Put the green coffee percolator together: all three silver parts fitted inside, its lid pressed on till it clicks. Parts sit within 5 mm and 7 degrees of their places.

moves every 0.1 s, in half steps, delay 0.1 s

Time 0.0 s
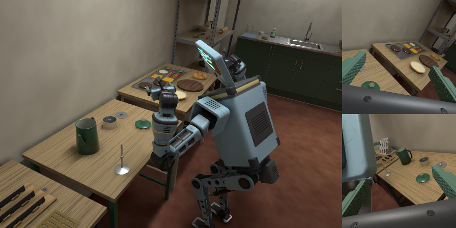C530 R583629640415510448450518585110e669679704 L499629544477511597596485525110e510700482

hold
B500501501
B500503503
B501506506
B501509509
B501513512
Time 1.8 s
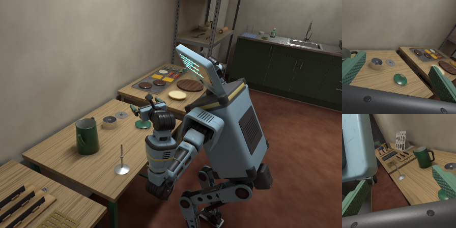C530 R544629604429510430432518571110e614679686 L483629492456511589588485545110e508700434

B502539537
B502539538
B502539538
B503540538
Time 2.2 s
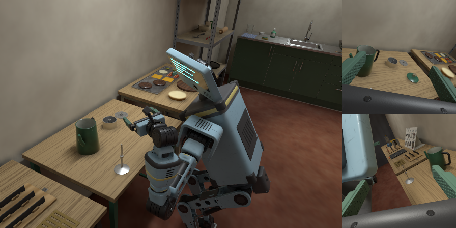C530 R528629583437510423425518563110e588679672 L480629465447511584582485555110e511700410

B503540538
B503539537
B502539537
B502538536
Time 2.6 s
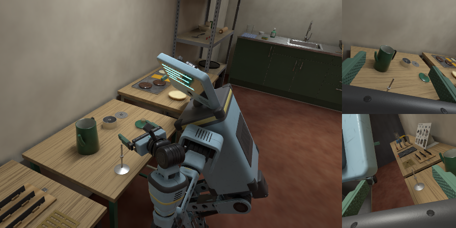C530 R512629557448510415417518553110e558679650 L479629433436511576575485565110e518700380

B502537535
B503535534
B503534532
B502532530
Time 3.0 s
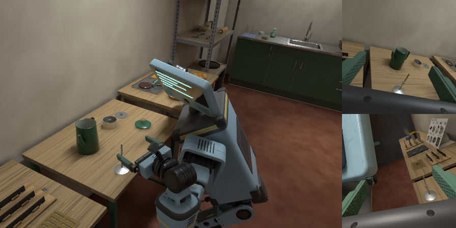C530 R503629537456510411413518545110e542679637 L482629410429511570568485571110e524700364

B502530529
B502528527
B502526525
B502524522
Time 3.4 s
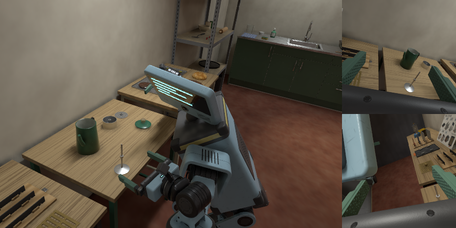C530 R496629517464510407409518538110e526679620 L486629389424511564562485577110e532700347

B502521520
B501518517
B501515515
B501512512
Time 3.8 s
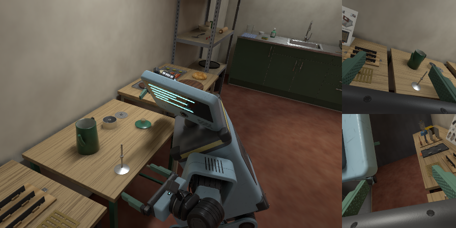C530 R492629502470511405407518532110e516679607 L490629375420511559557485581110e539700335

B501509509
B501506506
B501503503
hold
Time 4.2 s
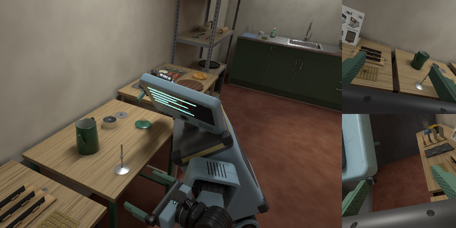C530 R490629496472511404406518529110e511679601 L492629368418511556555485582110e542700330

hold
hold
hold
R496504499503502499460
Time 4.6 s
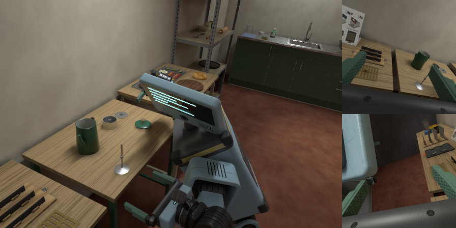C530 R490629496472510404406518529110e511679601 L492629368418511556555485582110e542700330

R484524496512510492460
R470548495523520485460
R458566492534528479460
R450576491538532474471
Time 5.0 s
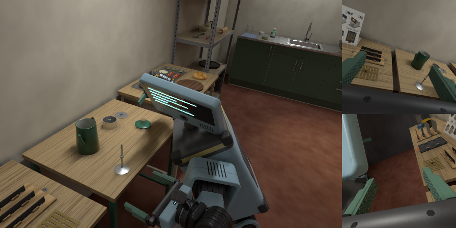C530 R487634495466520408410520538073e511676602 L492629368418511556555485582110e542700330

R447582492541534473500
R449586493543536472500
R449586493545538473500
R450584495545536473500
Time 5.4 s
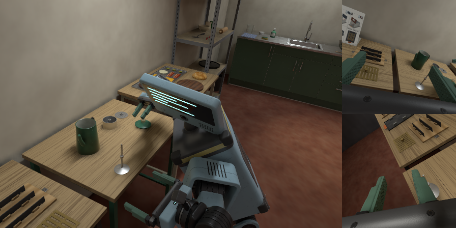C530 R476651493453554430427521565044e502666595 L492629368418511556555485582110e542700330

R452580496543534472500
R457576496541534473500
R463568496537530478500
R471554497531524482500
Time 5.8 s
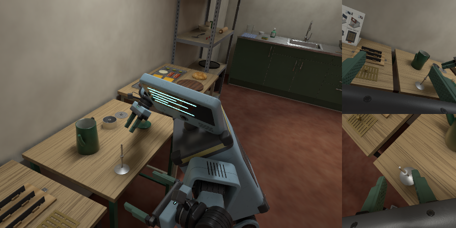C530 R465669492453581464450509586044e490659581 L492629368418511556555485582110e542700330

R483530500517514490500
hold
hold
hold
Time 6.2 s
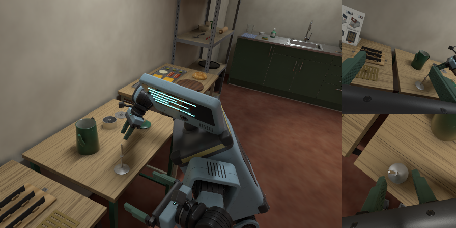C530 R461676492457588482461500592044e485657574 L492629368418511556555485582110e542700330

R496524477
R489548457500500500500
R483564461e484528476
R481564477e492530488
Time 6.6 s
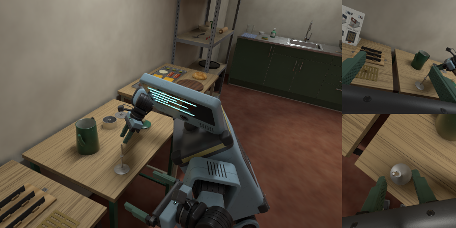C530 R460681487457588482461500592044e483659570 L492629368418511556555485582110e542700330

R485552490e497526497
R491534496
R496514499
hold
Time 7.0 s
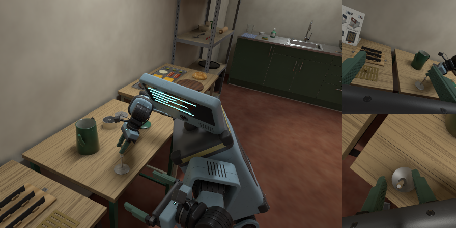C530 R457692484457588482461500592044e482664569 L492629368418511556555485582110e542700330

R500500500
R500500500500500500460
R500500500500500500460
R500500500500500500464
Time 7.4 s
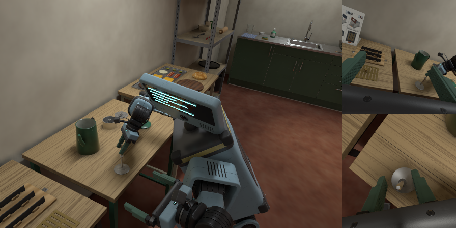C530 R457693484457588482461500592036e482665569 L492629368418511556555485582110e542700330

hold
hold
hold
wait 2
R495468502500504500500
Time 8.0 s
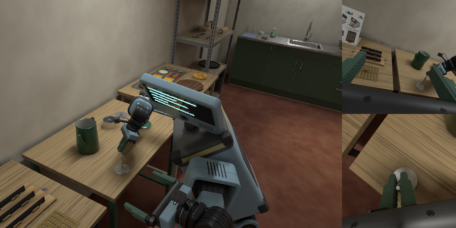C530 R457693484457588482461500592007e482665569 L492629368418511556555485582110e542700330

R488434508500506500500
R477414519500510500500
R465412529500512500500
R455412538500512500500e512448507
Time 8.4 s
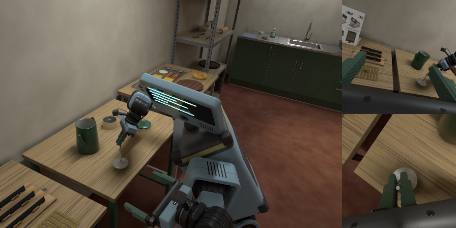C530 R454681486456588483465500594007e482659568 L492629368418511556555485582110e542700330

R449416542500512500500e521436517
R446420545499512502500e520442510
R443426546499512502500e514460503
R437430550500512500500
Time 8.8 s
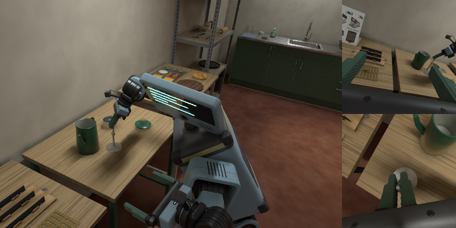C530 R444663495455588487473500596007e485647570 L492629368418511556555485582110e542700330

R435434552502512501500
R433440555501512503500
R430444556499512502500
R427454559500512500500
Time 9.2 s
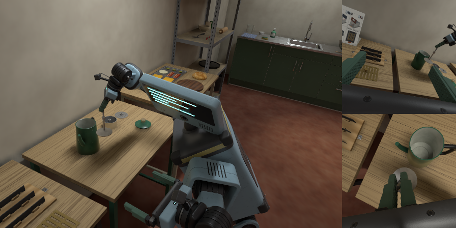C530 R430649506454588492482500598007e487640569 L492629368418511556555485582110e542700330

R425462561502512501500
R421478564501514503500
R421492564499514502500
R431508555499510502500
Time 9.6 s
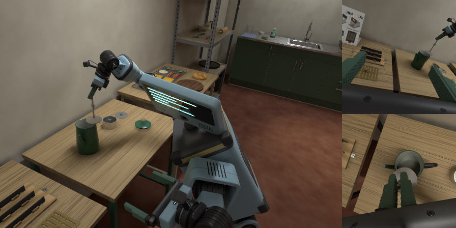C530 R413640519454589496491500600007e486636564 L492629368418511556555485582110e542700330

R446518543501508503500
R469516524
hold
hold
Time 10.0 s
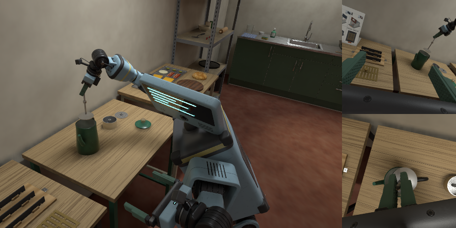C530 R402643528453588498497500600007e485636561 L492629368418511556555485582110e542700330

hold
R505518476
R508538458
R506552464
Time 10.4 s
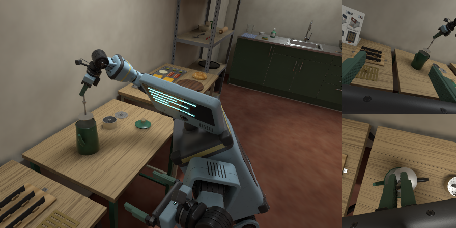C530 R402644526453588499497500600007e484637561 L492629368418511556555485582110e542700330

R502560484
R501570496
R500580500
R500590500501500498500
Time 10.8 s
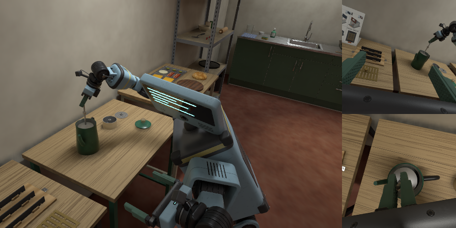C530 R403657521453588499497500600007e483644565 L492629368418511556555485582110e542700330

R500600500
R500604500
R501600503
R502584501
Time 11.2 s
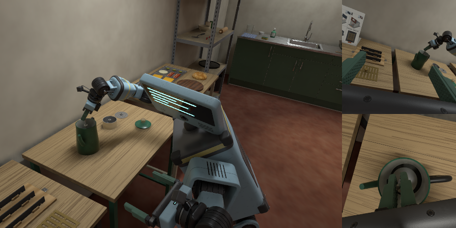C530 R403678521453588499497500600007e483656570 L492629368418511556555485582110e542700330

R501564498
R500544500e503514508
R500526500
R500520500
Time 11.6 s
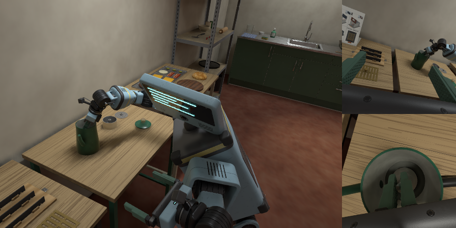C530 R403692522453588499497500600008e484663573 L492629368418511556555485582110e542700330

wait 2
R501520498
R501516498
R501490498
R501458498
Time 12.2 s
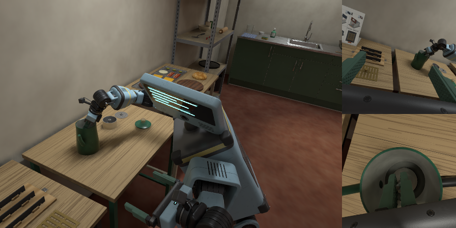C530 R403692522452588499497500600007e484662574 L492629368418511556555485582110e542700330

R499418497
R500400500
R500398500
R500400500500498500500
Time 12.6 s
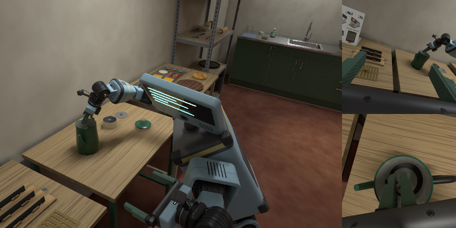C530 R403678521453588499497500600007e483655570 L492629368418511556555485582110e542700330

R500400500500496500500
R501404498499496502500
R499416497499496502500
R497434501500496500500
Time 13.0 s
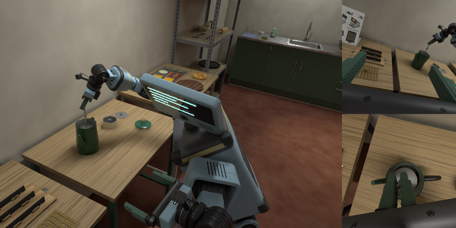C530 R403657521453588498495500600007e483644564 L492629368418511556555485582110e542700330

R497464501
R498488499
hold
hold
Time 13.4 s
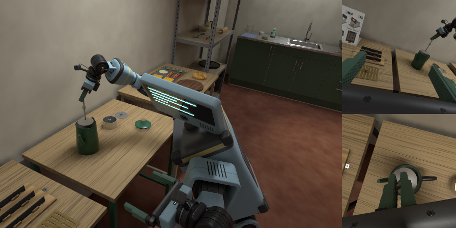C530 R403648521454588497493500600007e483639560 L492629368418511556555485582110e542700330

R500522504
R502546507
R500568506
R500580500
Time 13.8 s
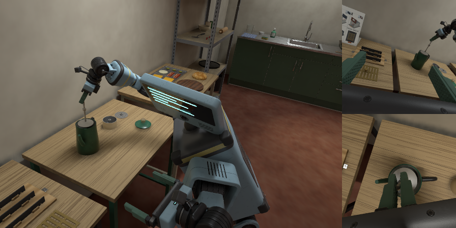C530 R403654522453588497493500600007e483644565 L492629368418511556555485582110e542700330

R501592498
R500600500
R499600502
R500594500
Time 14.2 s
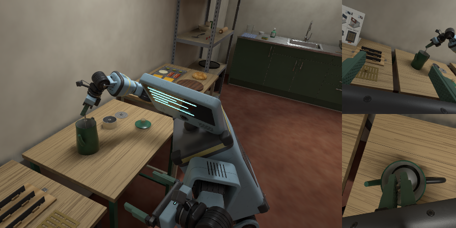C530 R403674522453588497493500600007e484656571 L492629368418511556555485582110e542700330

R502578501
R503562499
R500540500
R500524500e502504505
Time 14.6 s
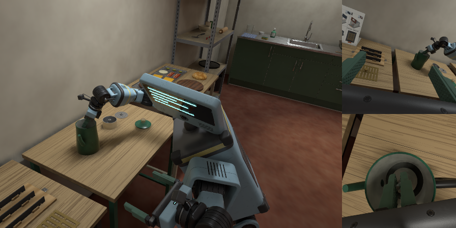C530 R403689522453588497493500600007e484662573 L492629368418511556555485582110e542700330

R500512500
hold
hold
hold
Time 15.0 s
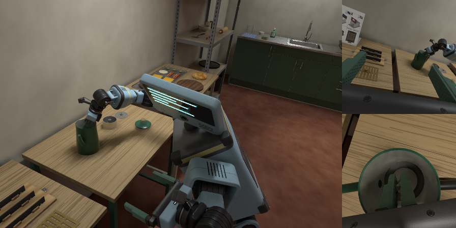C530 R403692522453588497493500600007e485663574 L492629368418511556555485582110e542700330

R500502500500500500515
hold
hold
hold
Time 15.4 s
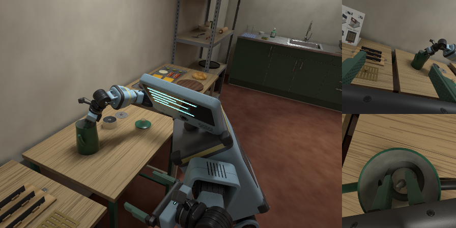C530 R403692522453588497493500600022e485663574 L492629368418511556555485582110e542700330

R500480500
R500446500
R506420513500504500500
R515416534500510500500
